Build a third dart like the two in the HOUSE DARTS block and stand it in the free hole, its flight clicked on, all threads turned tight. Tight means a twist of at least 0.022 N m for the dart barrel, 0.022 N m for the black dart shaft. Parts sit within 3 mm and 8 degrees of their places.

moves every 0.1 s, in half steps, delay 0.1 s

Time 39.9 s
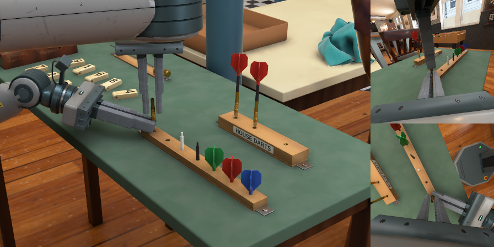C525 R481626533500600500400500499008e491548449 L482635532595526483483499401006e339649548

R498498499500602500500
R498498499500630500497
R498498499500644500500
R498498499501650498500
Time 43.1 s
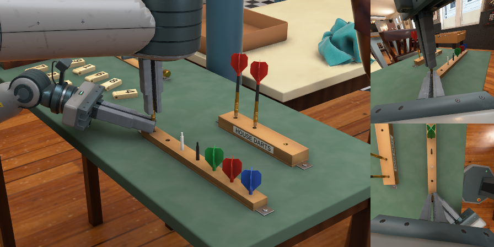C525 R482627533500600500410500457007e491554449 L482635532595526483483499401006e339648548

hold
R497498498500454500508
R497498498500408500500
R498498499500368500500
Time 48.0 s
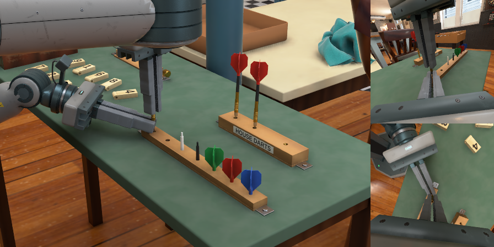C525 R481627533500600500578500562007e491550449 L482635532595526483483499401006e339649548

R497498498500648500500e499504502
R497498498500648500500
R497498498503646500500
R497500498501646498500
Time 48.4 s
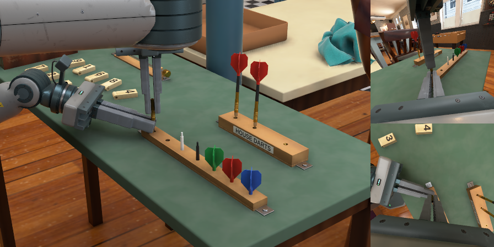C525 R482627533500600500599500487007e491550449 L482635532595526483483499401006e339648548

R497500498501646498500
R497500498500646500500e499506502
R498500499502646501500
R498498499502646501500
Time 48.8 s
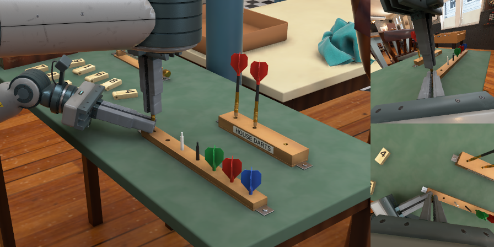C525 R482627533501600500568499427007e491551449 L482635532595526483483499401006e339648548

R498498499500640500500
R498498499500604500500
hold
hold
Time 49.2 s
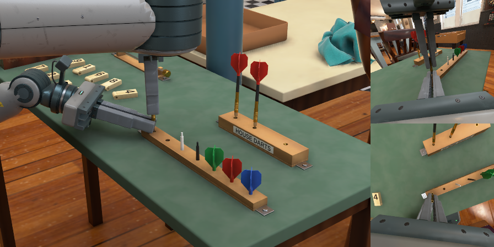C525 R482627533500600500501500400007e491552449 L482635532595526483483499402006e339648548

hold
hold
hold
R497498498500500500517
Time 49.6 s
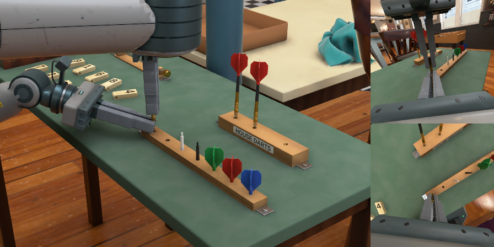C525 R482627533500600500490500400007e491552449 L482635532595526483483499401006e339648548

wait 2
R498498499
R500496500
R500484500500490500500
R498470499500478500500
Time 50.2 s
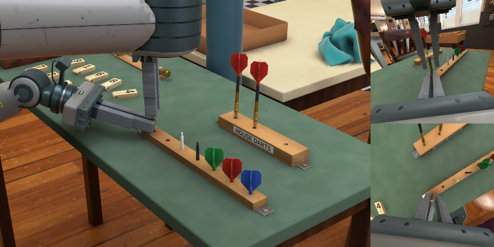C525 R481627532500600500490500400024e491552449 L482635532595526483483499401006e339648548

R498456499500466500500
R499448494500458500500
R507450488500452500500
R516456477500450500500
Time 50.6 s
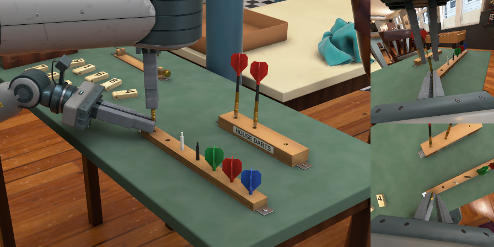C525 R482620532500600500508500400024e491548448 L482635532595526483483499401006e339648548

R523472464500450500500
R528486458500452500500
R531496453500452500500
R532500452500452500500
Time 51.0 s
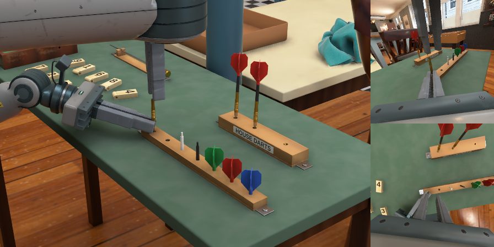C525 R485616528500600500532500405024e493546444 L482635532595526483483499401006e339648548

R532504452500450500500
R532504452500450500500
R532506452500450500500
R534504450500452500500
